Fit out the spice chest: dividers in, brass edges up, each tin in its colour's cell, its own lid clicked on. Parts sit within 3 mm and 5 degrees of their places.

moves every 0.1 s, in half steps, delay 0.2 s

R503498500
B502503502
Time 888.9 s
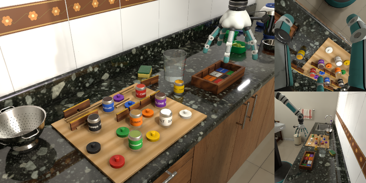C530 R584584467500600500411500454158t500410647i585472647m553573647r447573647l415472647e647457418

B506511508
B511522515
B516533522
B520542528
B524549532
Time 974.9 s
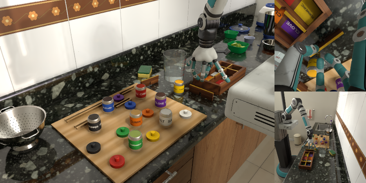C530 R570630501500600500426500433020t500482647i608465634m511515647r489515646l387463629e584481448

hold
hold
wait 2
R502500499
R503500501
hold
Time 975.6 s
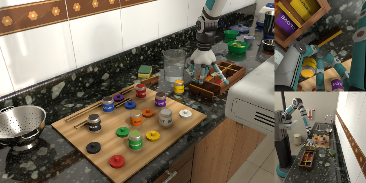C530 R569631500500600500428500431020t500482647i608465634m511515647r489515646l387463629e584482449

hold
hold
R501514497500498500500
R501530497
R501540497500498500500
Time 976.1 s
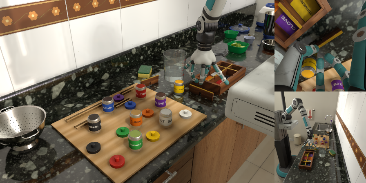C530 R569633500500600500428500430020t500482647i608465634m511515647r489515646l387463629e584483450

R501540497
R501532497
R502518499
R502506499
hold
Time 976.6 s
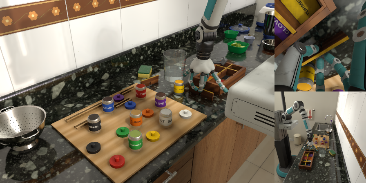C530 R569642500500600500429500430020t500482647i608465634m511515647r489515646l387463629e582489454

hold
R501500497t500504500i505498495m498497500r502498500
Rt500505500m497496500r503496500
Rt500505500m497496500
R502500499t500505500i504499496m497495500r503496500
Rt500505500m497495500r503496500
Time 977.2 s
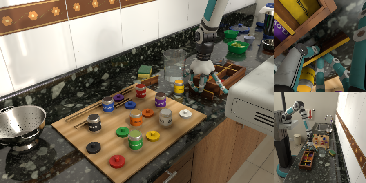C530 R569643500500600500429500430014t500485647i609464633m509512647r491513647l387463629e582490454

Rt500505500m497495500r503496500
Rt500500499m499499499r503495499
Rt500511493i502499498m493491493r506492494l502501502
Rt500522485i499500500m488484486r511485487l505502505
R499496498t500529478i497501503m484479481r515481482l506502505
R501486497i495502504r514481483l506502505
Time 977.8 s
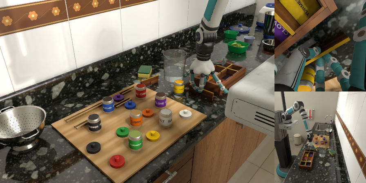C530 R569643500500600500429500430006t500488647i609465633m507509647r493509647l387464629e582490454

R502474499i496502503l506502505
R504456503t500526480i496501503m486479482l506502505
R509438509i495502504l506502505
R529430527498498501500i495502503l506502504
R548432549i498501501l503501502
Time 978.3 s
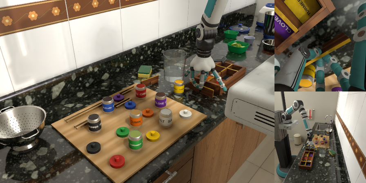C530 R569636501500600500429500430004t500491646i602467638m506508646r494508646l397467637e584483450

R567448572
R581468588i497501502l503501502
R586488594500498500500
R584502590
R572512577
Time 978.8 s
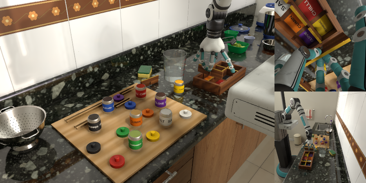C530 R586622519499600499430499429004t500491646i598469641m506508646r494508646l402469641e596484453

R558516559
R535518535
R516516516
R505508504
R502500499
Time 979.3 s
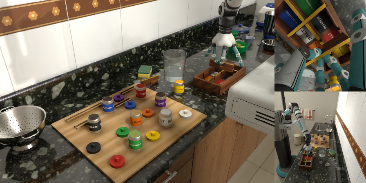C530 R601627536499600499430499428004t500491646i595470643m506508646r494508646l404469642e602496461

R501496497502500499500
hold
R499498498
R500500500498500497500
R500504500496500493500
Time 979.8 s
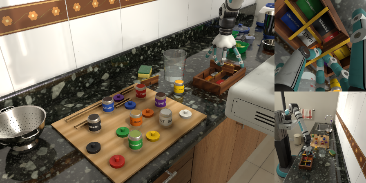C530 R602627536500600500430500428004t500491646i595470643m506508646r494508646l404469642e602496461

R499508498496500493500
R499512498495500496500
R497510499496500497500
R496506497498500497500m487478483r514480483
R498502497499498498500
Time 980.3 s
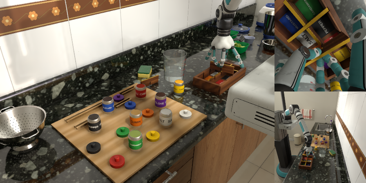C530 R602630537504600496430500428004t500491646i595470643m506508646r494508646l404469642e601500463

R498500497500496500500
R498500497504498503500
R499500498506502506500
R501500497506502506500
R501502497505500504500
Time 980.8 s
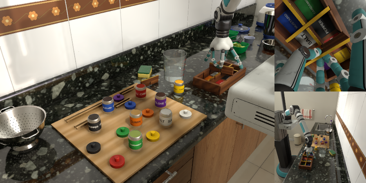C530 R601631536505600496431501427004t500491646i595470643m506508647r494508646l404469642e600500463

R502500499504498503500
R503500501502496503500
R502502499502498503500
R501504497504502503500
R500506496
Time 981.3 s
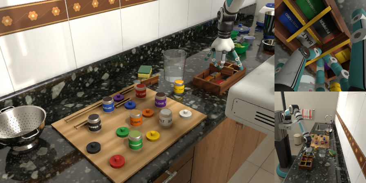C530 R602631537501600500432500427004t500491646i595470643m506508647r494508646l404469642e602499462

R502510495
R503514496
R501514497
R501510497
hold
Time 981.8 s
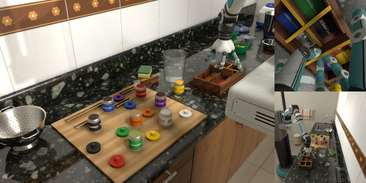C530 R602634536500600501431500428004t500491646i595470643m506508647r494508646l404469642e602500463

hold
hold
R501500497t500514491m493488492r507489492
Rt500501500m500499500r500499500
R501498497t500499500m500501500r500501500
Rm500501500r500501500
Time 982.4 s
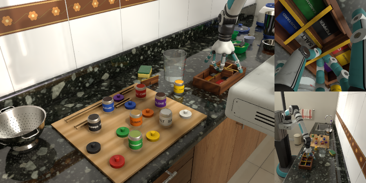C530 R602635536500600501431500428004t500490646i595470643m506508647r494508646l404469642e602500463

Rt500500499m500500499r500500499
Rt500500499m500500499r500500499
R500496496t500496499i501500499m503503499r498503499l499500499
R500492496t500493500i509497494m504505500r497504500l491497494
R500488496t500493500i510496493l490497493
R500486496t500497500i511496492m502503500l491497493
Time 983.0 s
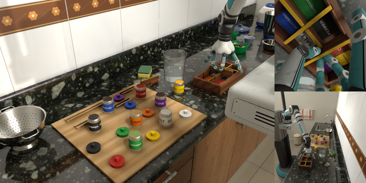C530 R602634536499600501431500428012t500486646i595470643m508511646r492511646l404469642e602500463

R499486494498500501500t500499500i508497493l495498496
R498488492i508497493r499501500l496498496
R500490491499502503500i506498494
R499490489l496499497
R498490488497500502500l495498496
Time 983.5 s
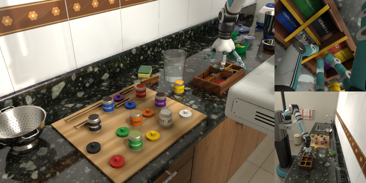C530 R601632535499600500431499428021t500481646i608465633m511515646r490514646l395466636e602498462

R496492489i502500499l496499497
R497494490498500501500l496499497
R498496488497500502500l496499496
R498498488
R499504494l497499497
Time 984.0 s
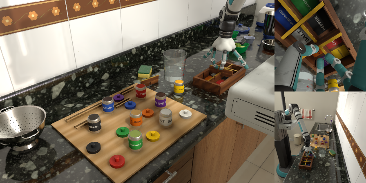C530 R601630533497600498431497428021t500481646i614463628m511515646r489515646l391465633e603496461

R501508497
R501508497
R501510497t500499501
R500512496
R500512496t500498502
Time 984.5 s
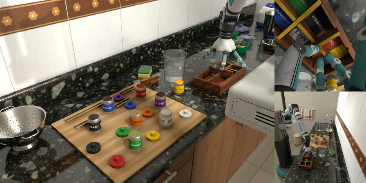C530 R600631532497600497431496428020t500482645i613464629m511515646r489515646l388464629e603497461

R498512497
R499512498
R501512497
R501510497
R501510497t500497501
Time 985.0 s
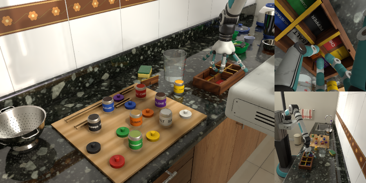C530 R600634532497600497431496428020t500483646i613464629m511515646r489515646l388464629e602498462

R501512497t500497502
R500512496
Rt500497502
R500502496t500496502
R500498496t500495502
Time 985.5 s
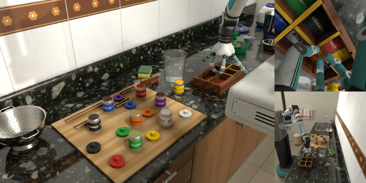C530 R600636532497600498431496428020t500483646i613464629m511515646r489515646l388464629e602500463

R500494496
R501492497
Rt500499500
R501496497t500502499
hold
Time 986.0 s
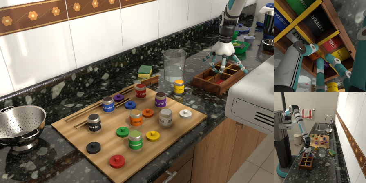C530 R600635532497600497431496428023t500479648i613464629m511515646r489515646l388464629e602499463

Rt500502499
hold
hold
R500498496
hold
hold
R499496498
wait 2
R501492497500506500500
R498484497500512500500
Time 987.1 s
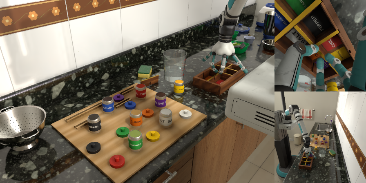C530 R600635531497600497431496428021t500481647i613464629m511515646r489515646l388464629e602499462

R494470497500520500500
R486458496499530498500
R477452495497542499500
R466448496497552499500
R457448496497560499500
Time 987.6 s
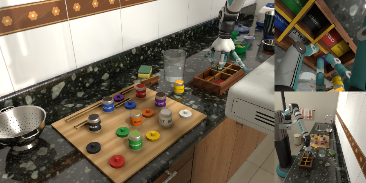C530 R599629531497600497420496440021t500481647i613464629m511515646r489515646l388464629e602495460

R451452495497564499500
R450458493497566499500
R450462493495568498500
R450466493495568498500
R451468495496568497500
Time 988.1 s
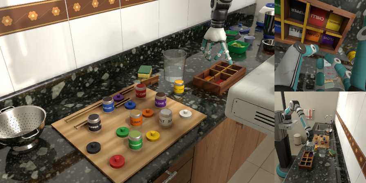C530 R587616531496600497400496493021t500481647i613464629m511515646r489515646l388464629e596487455

R451470495497566499500
R451472495497566499500
R452474497496568497500
R452476497496568497500
R454478496497566499500
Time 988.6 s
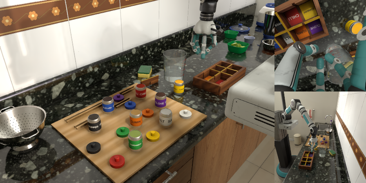C530 R572608530496600496420499560021t500481647i613464629m511515646r489515646l388464629e589484452

R453480494496566500500
R453482494495568498500
R453484494496568497500
R454484496496566497500
R452484497496566497500
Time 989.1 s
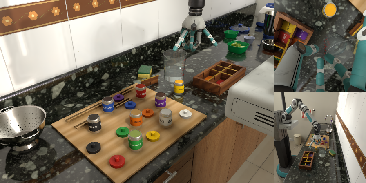C530 R560603529495600495466503594021t500481647i613464629m511515646r489515646l388464629e585483450

R451488495496568497500
R451490495496568497500
R453490494495568498500
R451492495495566498500
R450496496496566497500
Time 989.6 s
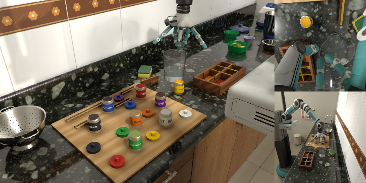C530 R545599528495600495536507593021t500481647i613464629m511515646r489515646l388464629e578484449

R450498496496568497500
R449504494496568497500
R449506494496566497500
R450514496495566498500
R451520495495568498500
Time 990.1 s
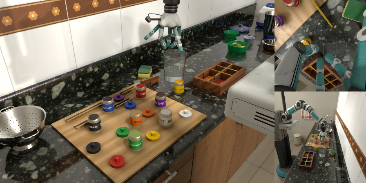C530 R530600527494600494585508553021t500481647i613464629m511515646r489515646l388464629e571488449

R454528496495568496500
R457536496495566496500
R464546497496566497500
R469552497496566497500
R477560496496566497500
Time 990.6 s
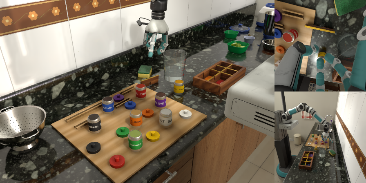C530 R517608526494600493599506491021t500481647i613464629m511515646r489515646l388464629e564498452

R483564498496564497500
R490560499496556497500
R496552497496544497500
R499538498497530499500
R499524498500520500500
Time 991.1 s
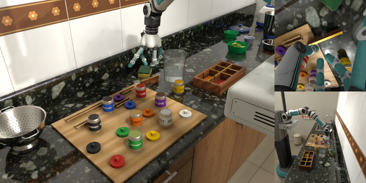C530 R511625526493599493578501438021t500481647i613464629m511515646r489515646l388464629e560510455

R502510499500510500500
hold
hold
hold
hold
